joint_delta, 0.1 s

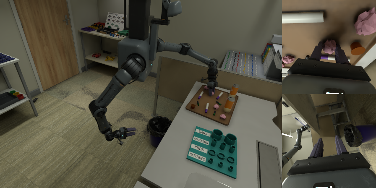R joints -39 24 -48 61 35 66 -72, 32 -144 533, 78 62 -10, -8 -6 -100, 41. L joints 74 46 -88 66 -62 -4 81, 620 364 743, 23 -11 -97, 45 89 0, 43. Torso joints 313. Base. Camera 349 -1094 1581, -23 80 -56, 95 30 4

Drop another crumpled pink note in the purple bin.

L500500500500500500500497 B500500500
